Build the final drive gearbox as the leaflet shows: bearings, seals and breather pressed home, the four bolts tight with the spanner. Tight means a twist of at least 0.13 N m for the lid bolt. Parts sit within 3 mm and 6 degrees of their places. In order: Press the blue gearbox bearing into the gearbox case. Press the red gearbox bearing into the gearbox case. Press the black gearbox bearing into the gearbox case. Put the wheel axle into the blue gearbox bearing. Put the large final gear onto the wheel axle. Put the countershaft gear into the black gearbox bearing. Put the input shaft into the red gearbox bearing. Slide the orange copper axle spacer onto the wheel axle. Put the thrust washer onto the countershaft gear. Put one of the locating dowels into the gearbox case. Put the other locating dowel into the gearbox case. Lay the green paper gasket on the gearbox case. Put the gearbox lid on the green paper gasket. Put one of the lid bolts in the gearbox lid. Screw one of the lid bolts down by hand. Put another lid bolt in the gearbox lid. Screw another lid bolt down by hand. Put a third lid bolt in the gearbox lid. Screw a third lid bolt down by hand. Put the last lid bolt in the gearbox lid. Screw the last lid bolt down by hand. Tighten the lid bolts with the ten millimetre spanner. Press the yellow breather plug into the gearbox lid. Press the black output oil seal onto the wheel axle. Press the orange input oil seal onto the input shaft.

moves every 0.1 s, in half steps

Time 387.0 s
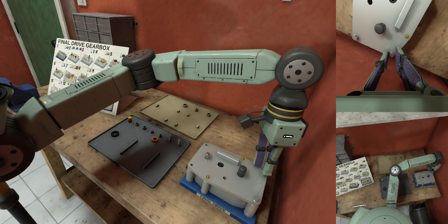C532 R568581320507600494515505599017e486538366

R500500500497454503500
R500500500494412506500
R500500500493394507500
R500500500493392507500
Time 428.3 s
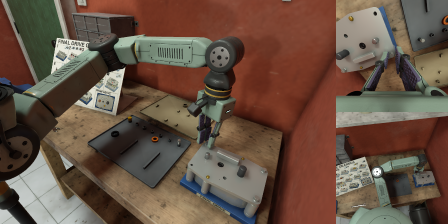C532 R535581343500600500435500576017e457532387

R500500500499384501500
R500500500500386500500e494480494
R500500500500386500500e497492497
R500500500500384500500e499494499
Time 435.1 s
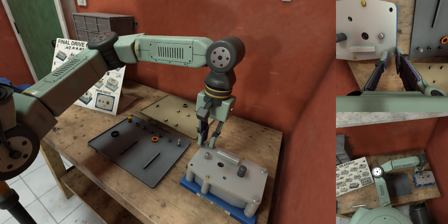C532 R535581343500600500414500551017e457531386

R500500500499386501500
R500498500500386500500e496492499
R499498501500386500500
R500500500500386500500e499502501
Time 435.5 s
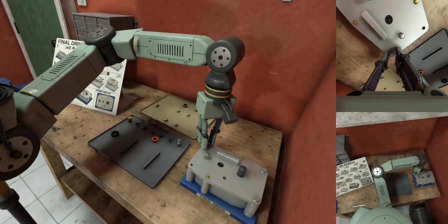C532 R535581343500600500406500466017e456527385

R501500501500386500500e501504501
R500502500500388500500e499496499
R500500500500386500500e500502500
R500498500500386500500
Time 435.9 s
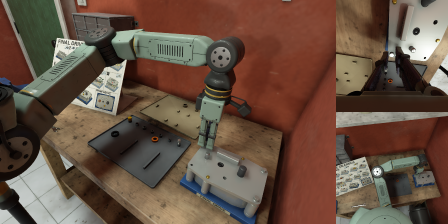C532 R535581343500600500465500406017e456528385

R500500500500386500500e501504501
R500500500500386500500
R500502500500384500500e501506501
R500498500500384500500e501504501
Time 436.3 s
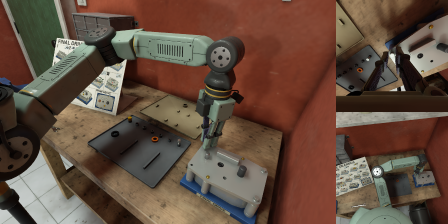C532 R535581343500600500549500413017e456527385

R500500500499386501500e501504501
R500500500500386500500e500500500
R500500500500384500500e499494499
R500500500500386500500e500500500
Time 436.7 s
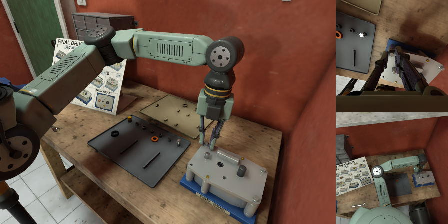C532 R535581343500600500598500482017e455527385

R500500500500384500500e499496499
R500500500499394501500
R500498500499434501500
R500500500500476500483
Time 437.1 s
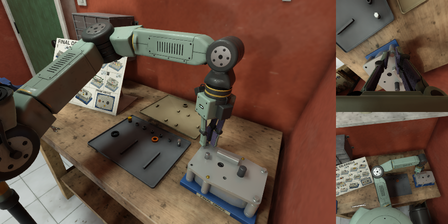C532 R535581343500600500591500542017e455525384

hold
hold
hold
hold
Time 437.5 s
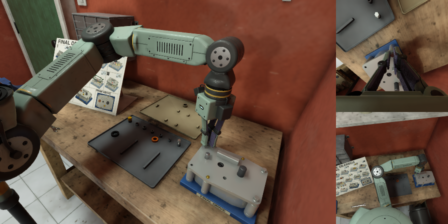C532 R535581343500600500590500543007e455524384

hold
R501500501500508500500
R501500501500550500500
R501498501500592500500
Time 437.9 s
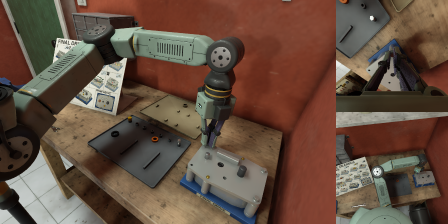C532 R535581343499600500598501519006e455526385

R501498501501610499500
R501498499500616497500
R501498499499616499500
R501498499499616499500e513538507
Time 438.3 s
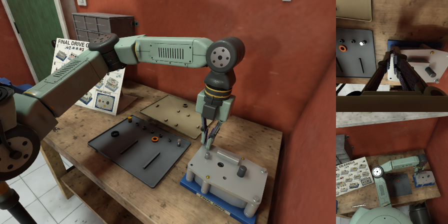C532 R535581343500600500578501437006e457532386

R501498499499618499500
R501498499499616499500
R500498497499618499500e501498499
R500498497499616499500
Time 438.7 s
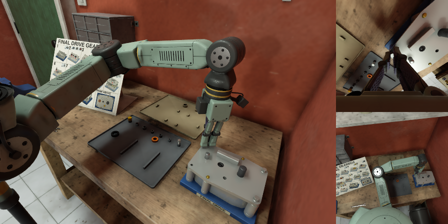C532 R535581343500600500501500400006e458537387

R500498497500614500500e500502500
R499498499500614500500e499494499
R499498499500614500500
R497498497500618500500e500500500
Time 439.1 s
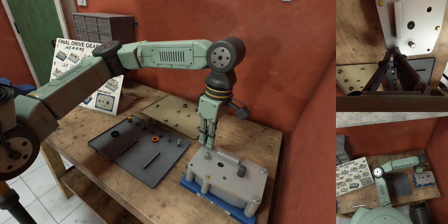C532 R535581343500600501425500434006e459537387

R497498497500618500500e499492499
R497498497500616500500
R497498500500614500500e501506501
R497498500500616500500e497494500
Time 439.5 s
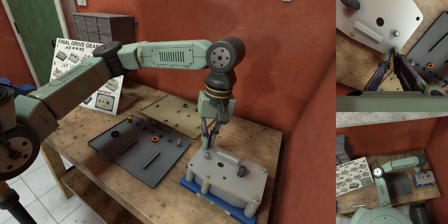C532 R536581343500600500401500515006e459538387

R497498500500618500500
R497498500500616500500e501500499
R497498500500616500500e494492500
R497498500500614500500
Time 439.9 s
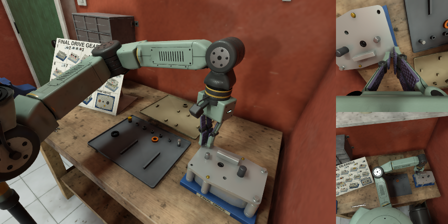C532 R535581343501600500448501585006e458537387

R499498501500616500500e501496499
R499498501500608500500e499490499
R499498501501566499500
hold
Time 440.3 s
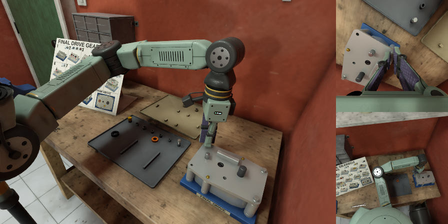C532 R535581343500600500508500600006e458537387

hold
hold
R500498503500500500514
R500498503500500500511
hold
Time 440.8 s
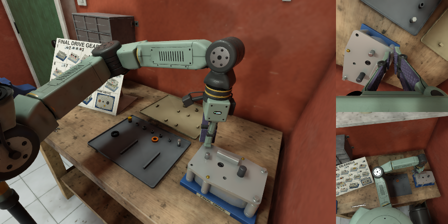C532 R535581343500600500509500600011e458537387

hold
hold
hold
R499500499500474500500
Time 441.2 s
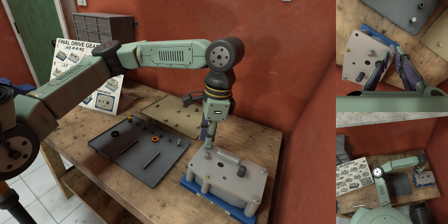C532 R535581343500600500506500600017e458537387

R499500499501428501500
R500500500501394501500
R500500500500386500500
R500498500500386500500
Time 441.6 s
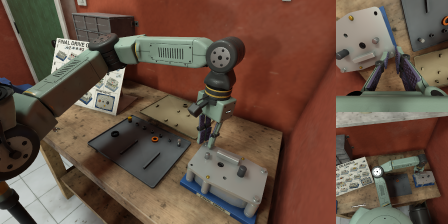C532 R535581343500600501435500576017e457532386

R500500500500386500500e489464491
R500500500500384500500e492478494
R500500500499384499500e497498500
R501500501499386499500
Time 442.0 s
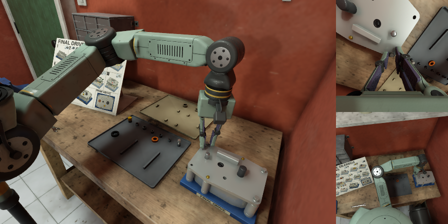C532 R535581343500600500400500498017e456528385

R500500500499384501500e500500500
R500498500499388501500e501506501
R500500500500384500500e503510503
R500500500500384500500
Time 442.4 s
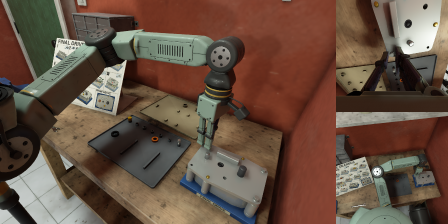C532 R535581343500600500437500422017e456528385

R500500500500384500500e500498500
R500500500501386501500e501504501
R500500500500384500500e504508501
R500500500500386500500e500502500
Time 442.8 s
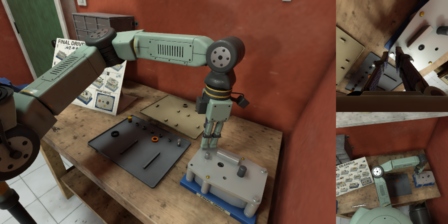C532 R535581343500600500518500402017e456528385

R500500500499386501500e499496499
R500500500499384501500e500500500
R500500500500386500500e499496499
R500500500500388500500e501504501
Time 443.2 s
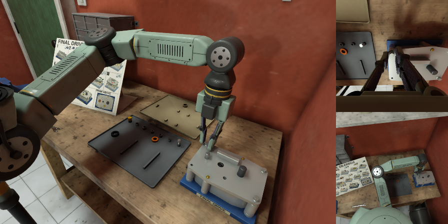C532 R535581343500600500587500451017e456527385

R500500500500384500500e500498500
R500500500500386500500e501504501
R500500500499388501500e500502500
R500500500499410501500
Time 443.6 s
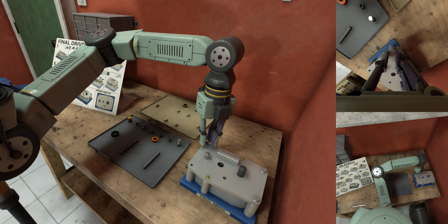C532 R535581343500600499595500533017e456528385

R499500501501458501500
R500498500500490500483
R500500500500500500500
hold
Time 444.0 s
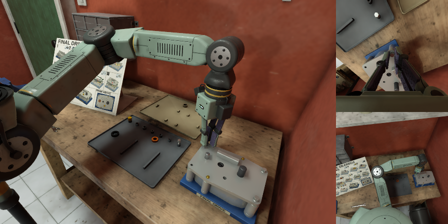C532 R535581343500600500591500543009e455526385

hold
hold
hold
hold
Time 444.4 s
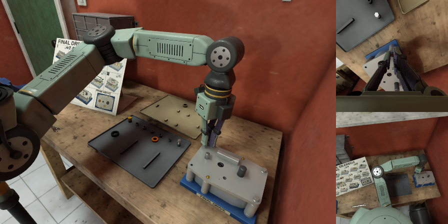C532 R535581343500600500591500542007e455526385

hold
R501500501500526500500
R501500501500572500500
R501500501500604500500
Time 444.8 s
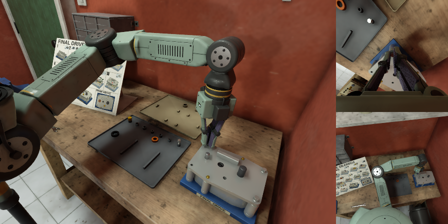C532 R535581343499600500600501508006e456528385

R501500501499612499500e510538510
R501500499500616497500
R501500499500614497500
R501500499500614500500
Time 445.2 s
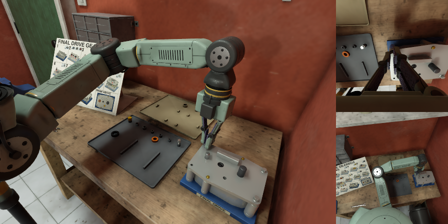C532 R535581343500600500570500429006e458535387

R501500499500614500500e506510500
R501500499499616499500e500500500
R500500497499614499500
R500500497499614499500e500500500
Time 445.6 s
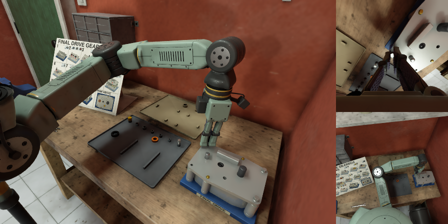C532 R535581343500600500491500400006e459537387

R500500497500618500500e497496500
R499500499500614500500
R499500499500616500500e497496500
R497500497500616500500
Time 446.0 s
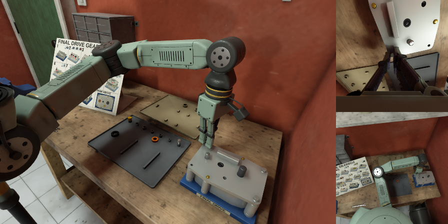C532 R535581343500600500418501443006e458537387

R497500497500614500500e500508503
R497498497500616500500e497494500
R497498500500614500500
R497498500500614500500e501506501
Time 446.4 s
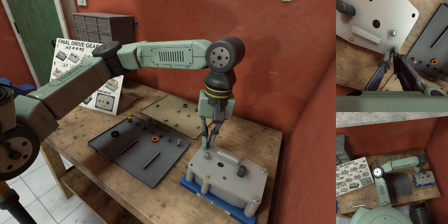C532 R536581343501600500404501527006e458538387

R497498500501614501500e500490497
R497498500500614500500
R497498500500616500500e500502500
R499498501500616500500e496488499
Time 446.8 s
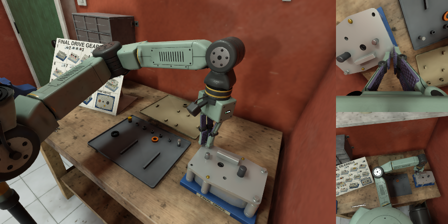C532 R535581343500600499459501591006e458538387

R499498501500614500500
R499498501501588499500
R499498501501542499500
hold
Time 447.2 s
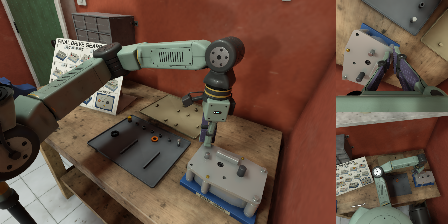C532 R535581343500600500509500600006e459539388

hold
R500498503500500500514
R500498503500500500511
hold
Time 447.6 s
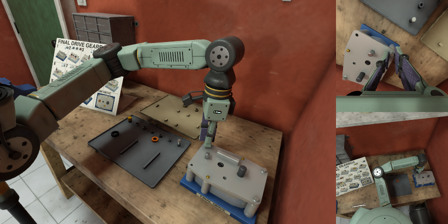C532 R535581343500600499509500600017e459539388

hold
R499500499501490501500
R499500499501450501500
R500500500500408500500
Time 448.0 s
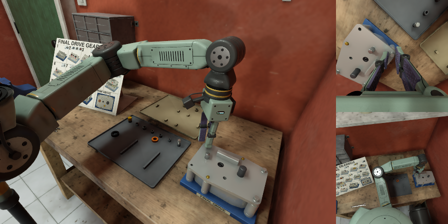C532 R535581343500600500483500599017e459537387

R501500501500392500500
R500500500500386500500
R500502500500384500500
R500500500500386500500
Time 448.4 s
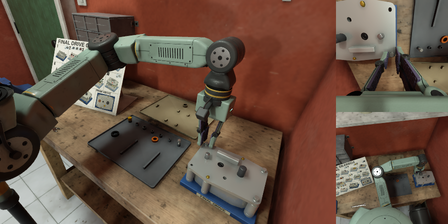C532 R535581343500600500414500551017e457532386

R500500500500384500500
R500500500500386500500e496490499
R500500500500386500500
R500500500499384499500e499502501
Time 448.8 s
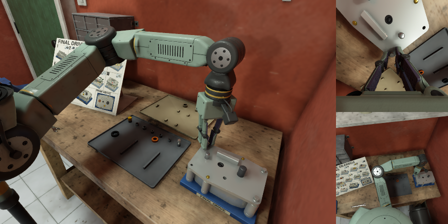C532 R535581343500600501406500467017e456527385

R500498500500384500500e499504501
R500500500499386501500e501506501
R500500500500388500500e501502501
R500500500500386500500
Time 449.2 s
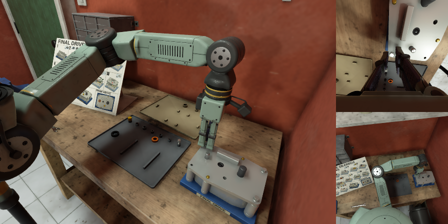C532 R535581343500600500464500407017e456528385

R500500500500384500500e499496499
R500500500500384500500e500502500
R500502500500386500500e501506501
R500500500500388500500e500500500
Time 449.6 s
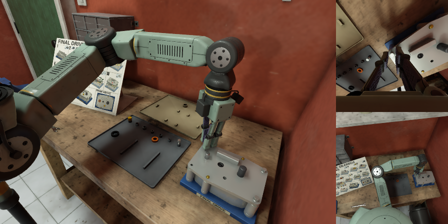C532 R535581343500600500549500413017e456527385

R500500500500384500500e501506501
R501500501499384501500e501504501
R500500500499386501500e500500500
R500500500500386500500e500500500
